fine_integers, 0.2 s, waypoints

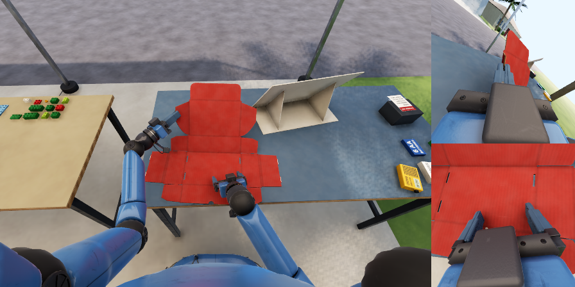R 459 -45 801, 71 16 -69, 22 -98 0, 94. L 687 167 939, 76 -65 7, -59 -64 49, 2. Base. Head 0 54. Camera 102 1 1535, 59 0 -81, 0 -100 0
45887,-4532,80111,-27921,-3114,-12020,9373,68694,16680,93895,16986,-1586,15046,231,0,0,0,-14,9433

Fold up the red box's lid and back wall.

45797,-4766,79114,-28151,-3189,-11750,9373,72752,16486,91007,19032,-307,12567,25,-3,11,1,5,9429
